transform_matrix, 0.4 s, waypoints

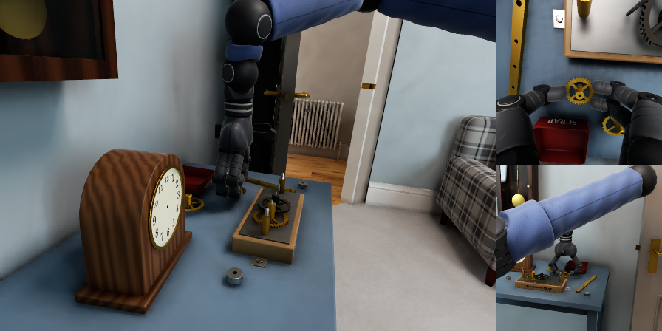R 721 -174 23, -1 -3 -100, -18 98 -2, 38, tips 0 -32 159, 15 28 160, -15 28 160. Base. Camera 443 401 299, 38 -87 -32, -91 -42 7
matrix: -0.984 -0.180 -0.006 0.721 -0.180 0.983 -0.026 -0.174 0.010 -0.025 -1.000 0.023; gripper: 0.038; thumb: 0.000 -0.032 0.159; index: 0.015 0.028 0.160; middle: -0.015 0.028 0.160
base: 0.000 0.000 0.000

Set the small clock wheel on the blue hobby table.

matrix: -0.983 -0.184 -0.003 0.721 -0.184 0.983 -0.024 -0.174 0.007 -0.023 -1.000 0.021; gripper: 0.034; thumb: 0.000 -0.030 0.158; index: 0.015 0.026 0.159; middle: -0.015 0.027 0.159
base: -0.001 0.000 0.000
